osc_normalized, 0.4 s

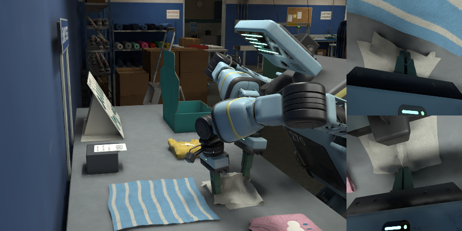R 394 118 62, 11 1 -99, 11 -99 0, 2. L 490 123 15, -12 0 -99, 11 -99 -2, 3. Base. Camera 854 1127 515, -21 -95 -24, -98 22 0

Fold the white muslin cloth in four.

[0.000, 0.000, 0.000, 0.000, 0.000, 0.000, 0.91, 0.008, 0.010, 0.108, 0.000, 0.000, 0.000, 0.95, 0.000, 0.000, 0.000]
